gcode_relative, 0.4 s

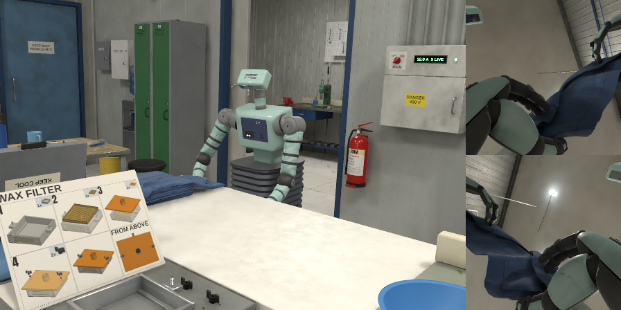R 476 -82 727, 81 59 8, -37 40 84, 47, tips 13 9 105, 18 71 106, 4 67 105. L 483 110 731, 81 -58 7, 36 41 -84, 40, tips 13 -15 104, 18 -65 105, 3 -70 105. Base. Camera 2106 1620 1386, -73 -66 -19, -67 74 3

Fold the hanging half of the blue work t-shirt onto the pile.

T1 G91 G1 X1.0 Y-2.9 Z4.0 A0.0 B0.0 C0.0 S36.2
T1 M100 (thumb) 0.0 2.9 0.0
T1 M100 (index) 0.0 -5.9 0.0
T1 M100 (middle) 0.0 -5.4 0.0
T2 G91 G1 X0.6 Y1.9 Z3.3 A0.0 B0.0 C0.0 S7.8
T2 M100 (thumb) 0.7 -10.9 -2.2
T2 M100 (index) 0.0 9.2 -1.7
T2 M100 (middle) 0.0 9.3 -0.3
